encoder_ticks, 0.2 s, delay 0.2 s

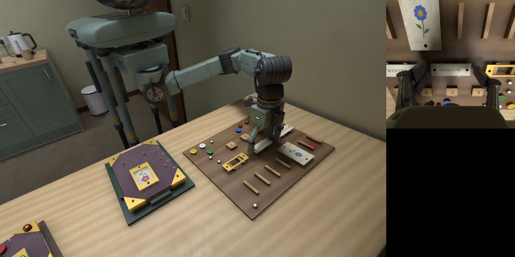R joints -57 105 79 91 -105 -100 -32, 746 83 890, 0 0 -100, -9 -100 0, 97. Torso joints 545. Base. Camera 1003 -375 1324, -66 48 -58, 64 76 -10
1405,3241,2947,3086,849,905,1679,97,545,0,0,2048

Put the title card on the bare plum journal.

1404,3241,2946,3086,849,905,1680,82,545,0,0,2048
